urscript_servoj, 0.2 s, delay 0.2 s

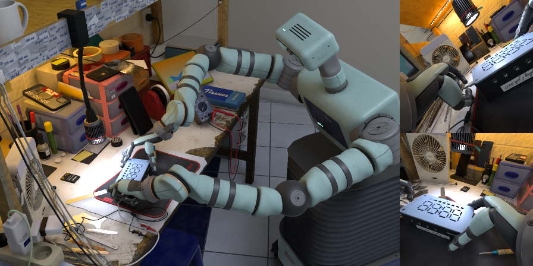R joints 129 51 -99 84 74 -64 147, 790 -70 33, 37 47 -80, 79 -61 1, 81, tips 10 -11 103, 19 85 105, 3 88 105. L joints 98 28 -24 46 74 -51 8, 868 52 30, 31 -38 -87, -81 37 -45, 6, tips 14 -26 90, 15 -54 92, 5 -37 57. Torso joints 22. Camera 959 904 780, -30 -78 -55, -93 36 -2
servoj([2.2494, 0.8844, -1.7218, 1.4589, 1.2848, -1.1211, 2.5742]) # right
rq_move(0) # right
set_thumb([0.010, -0.011, 0.103]) # right
set_index([0.019, 0.085, 0.105]) # right
set_middle([0.003, 0.088, 0.105]) # right
servoj([1.7158, 0.4928, -0.4164, 0.8114, 1.2862, -0.8914, 0.1395]) # left
rq_move(235) # left
set_thumb([0.014, -0.026, 0.090]) # left
set_index([0.015, -0.054, 0.092]) # left
set_middle([0.005, -0.037, 0.057]) # left
set_torso([0.022])

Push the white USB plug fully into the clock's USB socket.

servoj([2.2597, 0.9092, -1.7183, 1.4878, 1.2952, -1.1338, 2.5756]) # right
set_thumb([0.015, -0.012, 0.103]) # right
set_index([0.016, 0.092, 0.103]) # right
set_middle([0.003, 0.090, 0.105]) # right
servoj([1.7084, 0.5135, -0.4144, 0.8560, 1.2855, -0.9204, 0.1768]) # left
rq_move(229) # left
set_thumb([0.015, -0.024, 0.091]) # left
set_index([0.014, -0.054, 0.092]) # left
set_middle([0.005, -0.037, 0.062]) # left
